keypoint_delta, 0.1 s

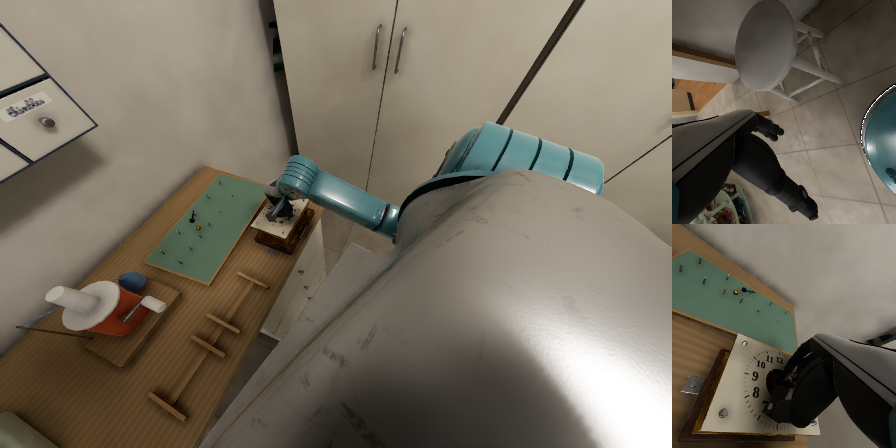R -158 519 394, 0 100 0, -69 0 72, 12, tips 18 28 106, 18 67 107, 6 43 74. L -203 753 -303, 58 77 -27, 81 -51 28, 96, tips 15 12 123, 21 -106 124, 4 -106 125. Base. Camera 1364, 0 83 56, 100 0 0

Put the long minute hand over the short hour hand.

R497473502503500496496500503t500500500i500500500m500500500 B500500500
